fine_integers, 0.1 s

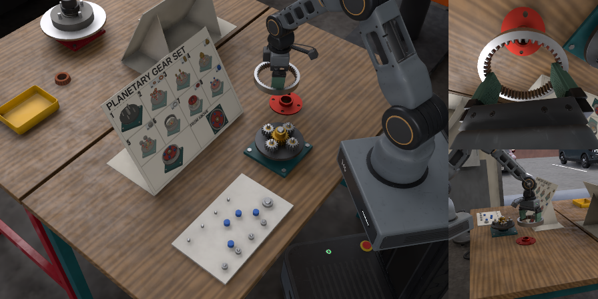R 280 -415 123, 0 -1 -100, 20 98 -1, 92. Base. Camera 653 772 1189, -11 -64 -76, -99 17 0
28022,-41543,12255,3091,31251,-130,9216,0,0,0

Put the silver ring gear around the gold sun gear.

27727,-36233,14446,2551,31379,17,9369,-4,0,-1
